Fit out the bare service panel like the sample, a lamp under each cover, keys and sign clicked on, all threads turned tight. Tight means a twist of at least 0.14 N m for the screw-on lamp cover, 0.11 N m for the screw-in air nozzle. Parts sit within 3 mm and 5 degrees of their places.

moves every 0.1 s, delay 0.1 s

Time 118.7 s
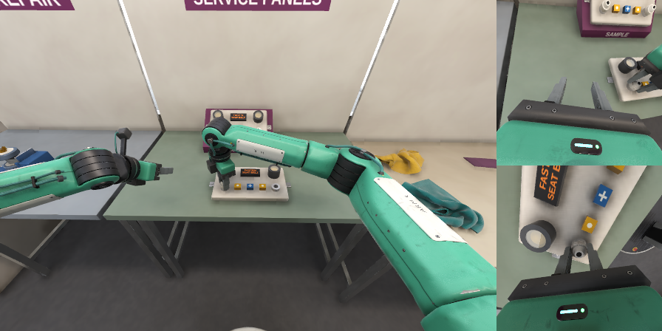C540 R474619364500600499552500415030e562573333 L425598366520564574596500474050e341558267 E500540

hold
R502499499500500500512
hold
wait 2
R500498499
R501489499501501500500
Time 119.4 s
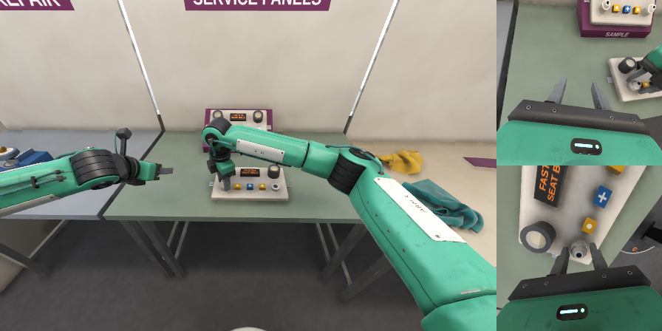C540 R474619364500600499552500415042e562573333 L425598366520564574596500474050e341558267 E500540

R502478499
R509473501500496500500
R517477504500489500503
R526482509500484500500
R532487511500482499500
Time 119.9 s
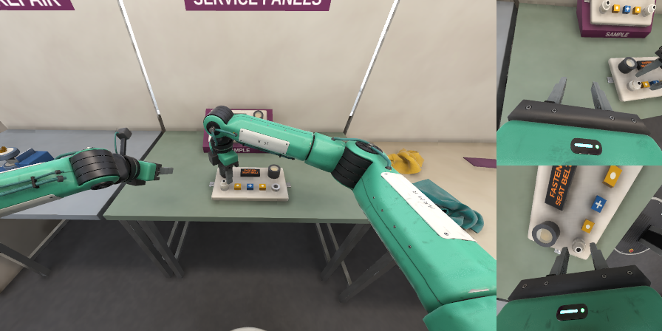C540 R479609365500600500560500420045e567567333 L425598366520564574596500474050e341558267 E500540

R536491512500481499500
R536493512500481500500
R536494512500481500500
R537495513500481500500
R537496513500481500500
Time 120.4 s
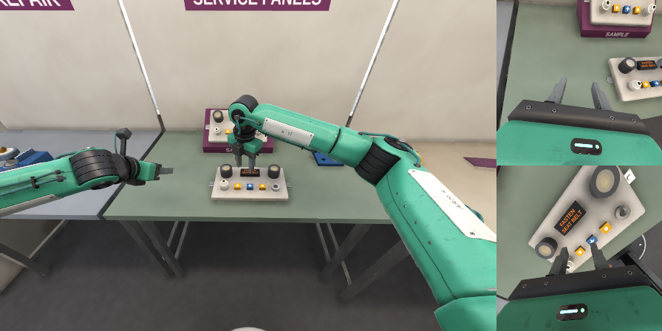C540 R496606372500600500582500443045e579564332 L425598366520564574596500474050e341558267 E500540

R537497513500481500500
R536497512500481500500
R537498512500480500500
R537498512500481499500
R537499513500481499500
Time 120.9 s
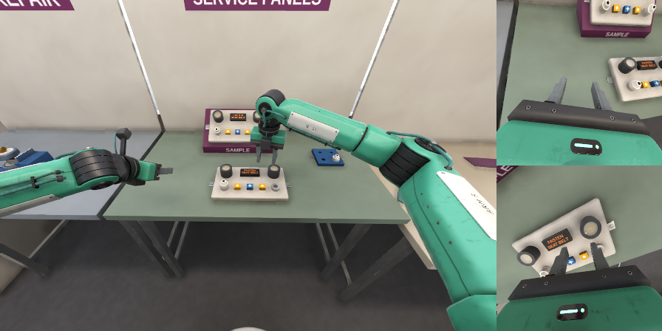C540 R515604379500600500597500476045e592563328 L425598365520564574596500473050e340558267 E500540

R536499513500481500500
R537499513500480500500
R537499512500481500500
R537500512500481500500
R537501513500480500500
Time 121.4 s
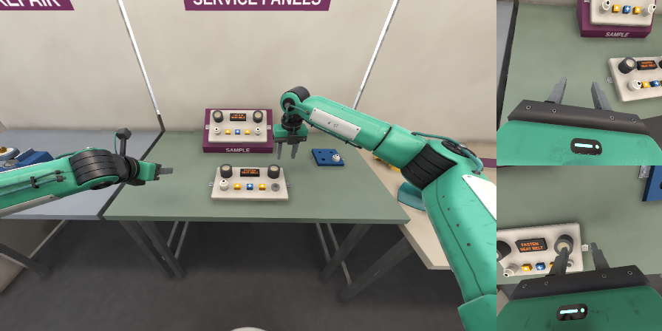C540 R534604387500600500599500511045e602562324 L425598365520564574596500474050e340558267 E500540

R537501513500481499500
R537502512500481499500
R536502512500481500500
R537502512500480500500
R536502512501480500500
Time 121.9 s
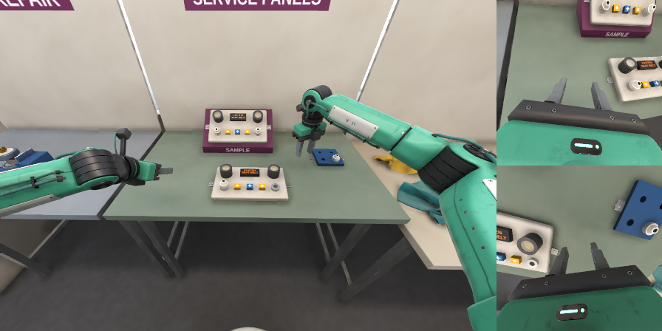C540 R555606395500600500587500549045e610562320 L425598365520564574596500474050e340558267 E500540

R536503513501481500500
R536504513500481500500
R536505512500480499500
R536505512500480499500
R536506512500481500500
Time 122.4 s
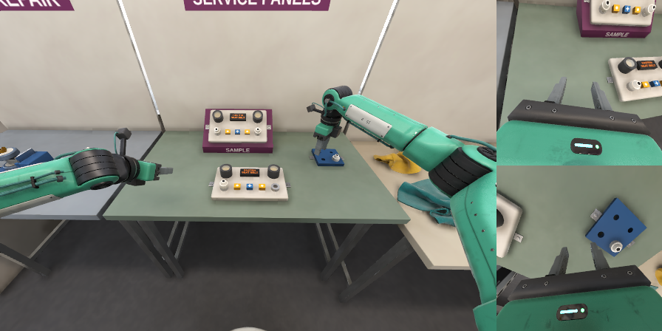C540 R572608401500600500567500574045e613562318 L425598365520564574596500474050e340558267 E500540

R535507512500481500500
R534509512500481500500
R532510511500482500500
R526511508501484500500
R519510506501488499500
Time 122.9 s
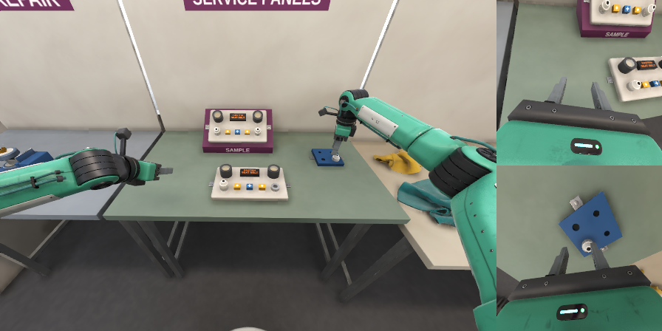C540 R591613409500600500538501593045e613563318 L425598365520564574596500474050e340558267 E500540

R511506502500493499500
R504502500
hold
hold
hold
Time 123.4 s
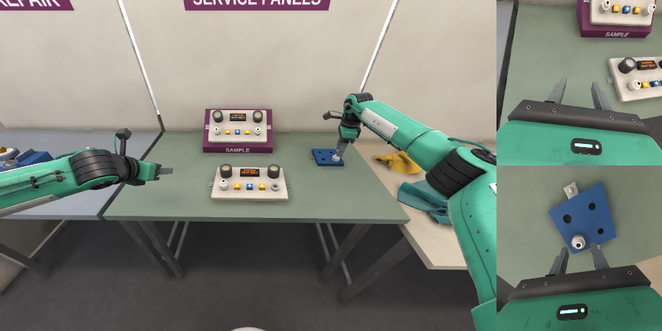C540 R596616411500600500526500597045e612563318 L425598365520564574596500474050e340558267 E500540

hold
hold
R499499499
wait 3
R501510498
R501520497
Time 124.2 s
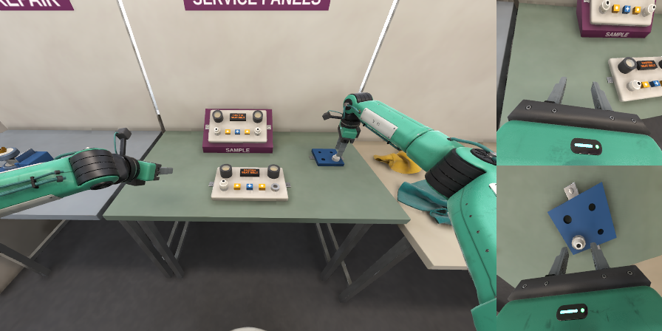C540 R596616411500600500526500596045e612563318 L425598365520564574596500474050e340558267 E500540

R501522498500501500500
R500516499
R500508498
R500501498
hold
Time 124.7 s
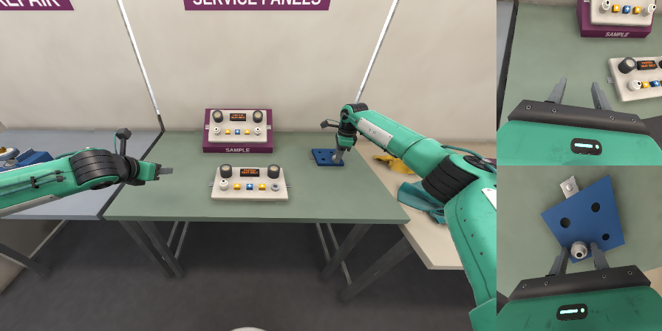C540 R596625410500600500527500596045e613568318 L425598365520564574596500474050e340558267 E500540

R500499499501500500460
R500499499501500500460
R500499499500500500464
hold
hold
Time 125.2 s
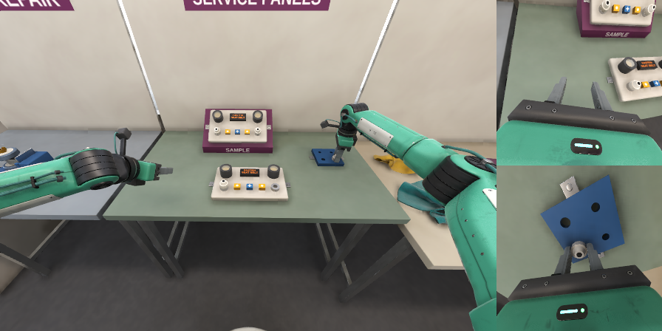C540 R596625410500600500527500596030e613568318 L424598365520564574596500474050e340558267 E500540

hold
R500487498500499501500
R498475497500498501500
R488470491500492500500
R476475483500486499500
